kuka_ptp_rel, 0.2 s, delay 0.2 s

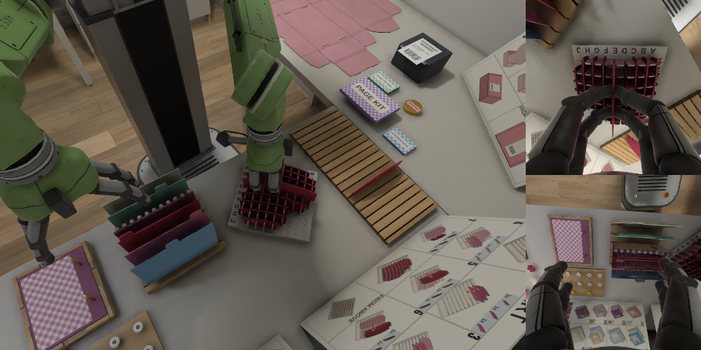R joints 19 -26 88 46 127 138 19, 453 -324 230, 0 0 -100, 0 100 0, 126, tips 18 -74 147, 18 74 147, -18 74 147, -18 -74 147. L joints -30 -2 63 25 26 -99 10, 506 -24 96, 10 4 -99, -63 77 -3, 0, tips 18 5 145, 18 -6 145, -18 -6 146, -18 6 145. Torso joints 835. Base. Camera 737 -251 654, -38 35 -86, 62 78 4

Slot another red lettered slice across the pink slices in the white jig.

L: PTP_REL {A1 0.01, A2 0.38, A3 -0.82, A4 -0.14, A5 -0.33, A6 0.76, A7 -0.29}
